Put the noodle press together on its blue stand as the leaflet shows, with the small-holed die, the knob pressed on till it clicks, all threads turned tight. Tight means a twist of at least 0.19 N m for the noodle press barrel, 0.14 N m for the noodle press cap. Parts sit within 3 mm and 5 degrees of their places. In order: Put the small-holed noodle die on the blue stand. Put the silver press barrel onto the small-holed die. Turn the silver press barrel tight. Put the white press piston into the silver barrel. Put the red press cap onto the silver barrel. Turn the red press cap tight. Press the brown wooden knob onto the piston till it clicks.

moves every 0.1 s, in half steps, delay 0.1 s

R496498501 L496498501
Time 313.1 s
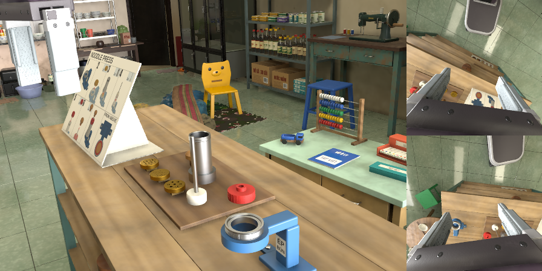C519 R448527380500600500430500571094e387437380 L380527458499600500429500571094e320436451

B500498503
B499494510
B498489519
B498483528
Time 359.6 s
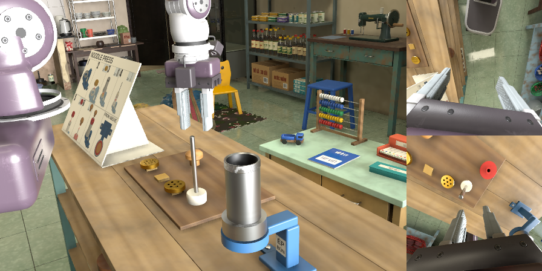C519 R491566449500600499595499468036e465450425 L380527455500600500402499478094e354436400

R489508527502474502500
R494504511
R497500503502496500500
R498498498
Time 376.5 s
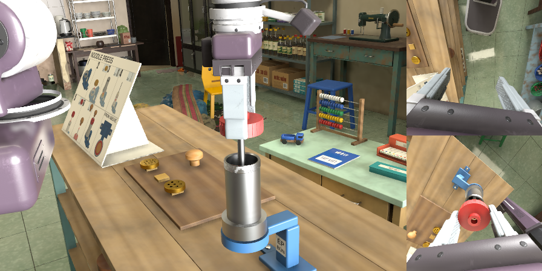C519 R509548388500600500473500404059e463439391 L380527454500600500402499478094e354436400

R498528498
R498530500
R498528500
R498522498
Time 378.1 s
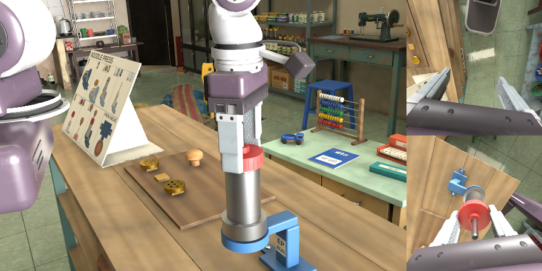C519 R509559388500600500454500411059e471444390 L380527454500600500402499478094e354436400

R496502499500538500500
R496502499500566500500
R496502499500590500500
R496502499500600500500
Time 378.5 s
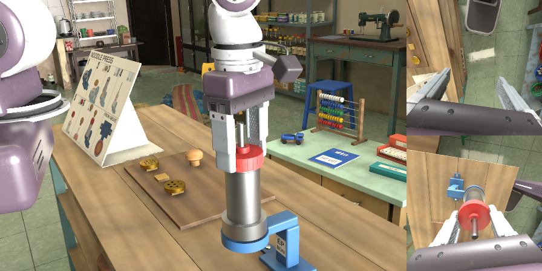C519 R509559388500600500418500443059e470444390 L380527454500600500402499478094e354436400

R496502499500602500500
R496502499500604500500
R496502499500604500500
R496502499500604500500
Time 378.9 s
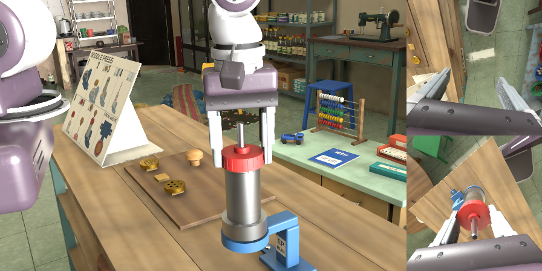C519 R509560388500600500402500517059e470444390 L380527454500600500402499478094e354436400

R496502499500604500500
R496502499500602500500
R496502499500604500500
R496500499500604500500
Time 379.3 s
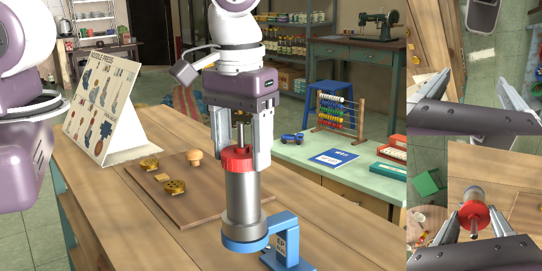C519 R509560388500600500443500582059e470444390 L380527454500600500402499478094e354436400

R496500499500604500500
R496500499500602500500
R496500499500602500500
R496500499500602500500
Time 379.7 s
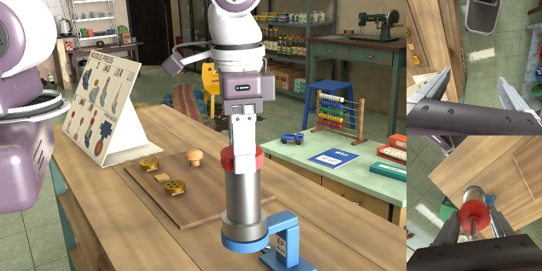C519 R509560388500600500519500598059e470444390 L380527454500600500402499478094e354436400

R496500499500602500500
R496500499500602500500
R496500499500604500500
R496500499500604500500
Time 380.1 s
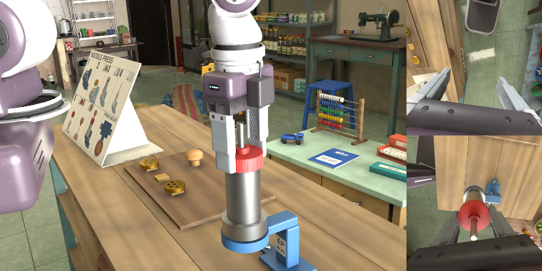C519 R509560388500600500583500555059e470444390 L380527454500600500402499478094e354436400

R496500499500602500500
R496500499500602500500
R496500499500602500500
R496500499500602500500
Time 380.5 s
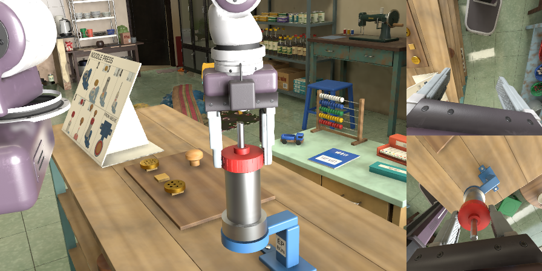C519 R509560388500600500598500480059e470445390 L380527454500600500402499478094e354436400

R496500499500602500500
R496500499500604500500
R496500499500602500500
R496498499500602500500
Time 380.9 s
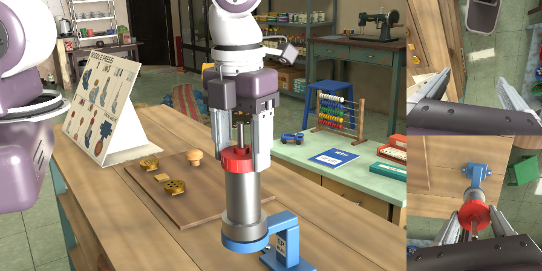C519 R509560388500600500555500416059e470445390 L380527454500600500402499478094e354436400

R496498499500596500500
R496498499500560500500
hold
R496498499500502500500
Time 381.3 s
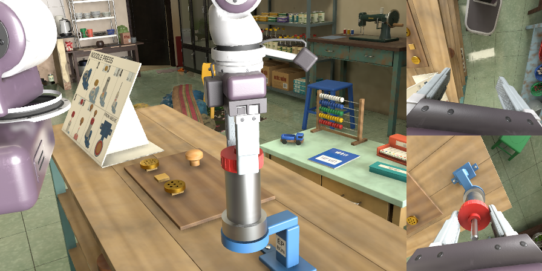C519 R509560388500600500512500401059e470445390 L380527454500600500402499478094e354436400

hold
R496498499500500500512
hold
hold
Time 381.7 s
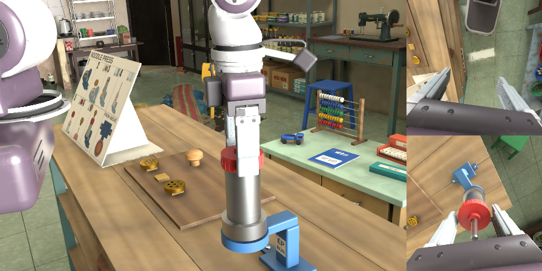C519 R508560388500600500511500401071e470445390 L380527454500600500402499478094e354436400

hold
R500500500500492500500
R500500500500452500500
R498498500500412500500
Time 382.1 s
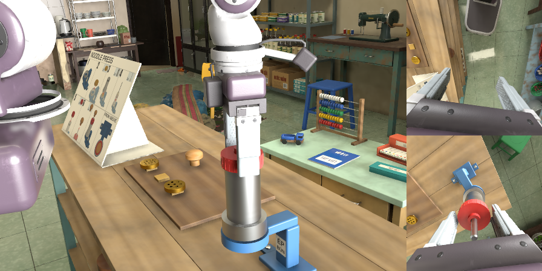C519 R509560388500600500527500404071e470445390 L380527454500600500402499478094e354436400

R498498500500394500500
R498498498500392500500
R498498498500392500500
R498498498500392500500
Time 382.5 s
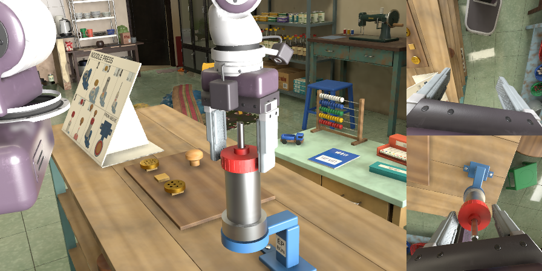C519 R508560388500600499589500454071e470445391 L380527454500600500402499478094e354436400

R498498500500392502500
R498498500500392502500
R498498498502392500500
R498498498502390500500
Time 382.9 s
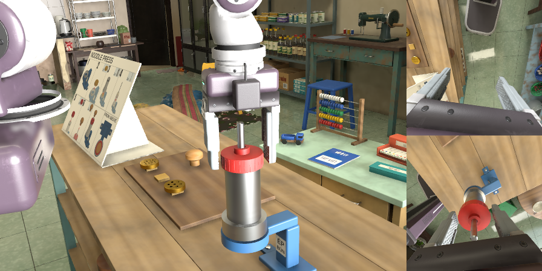C519 R509560388500600500594500535071e470445390 L380527454500600500402499478094e354436400

R498498498500390500500
R498500500500392500500
R498500500500392500500
R498498500500392500500
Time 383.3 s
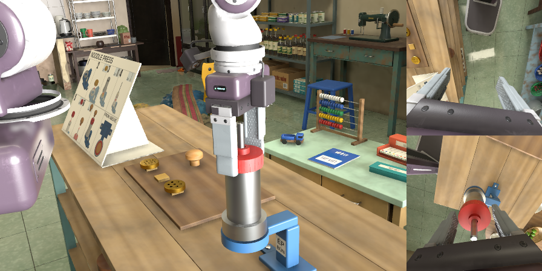C519 R508560388500600500536500593071e470445391 L380527454500600500402499478094e354436400

R498498498500392500500
R498498498500392500500
R498498498500392500500
R498498500500392500500
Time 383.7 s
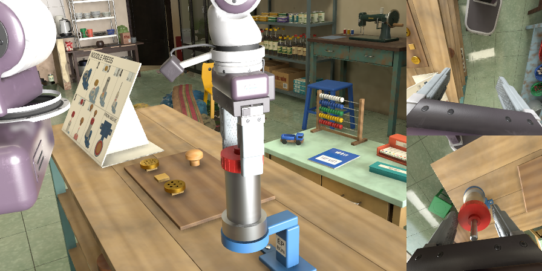C519 R508560388500600500456500590071e470445390 L380527454500600500402499478094e354436400

R498498500500392500500
R498498500500392500500
R498498498500392500500
R498498498500396500500
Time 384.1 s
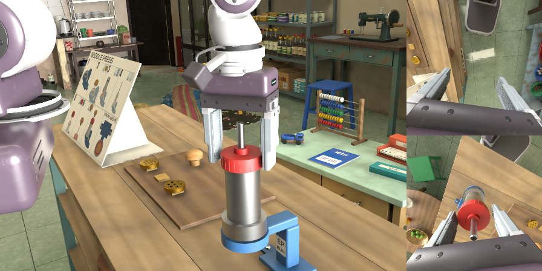C519 R508560388500600500404500527071e470445390 L380527454500600500402499478094e354436400

R498500498500420500500
R498500500500452500500
R498500500500478500500
hold
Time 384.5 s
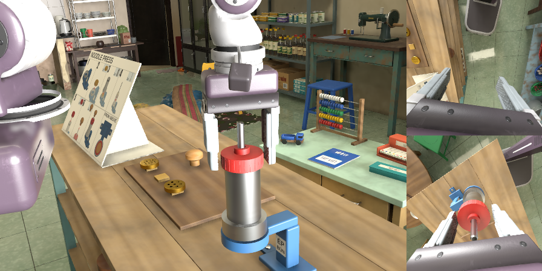C519 R508560388500600500401500485071e471445390 L380527454500600500402499478094e354436400

R498498498502500498500
R498498498502500498478
R498498498500500500500
hold
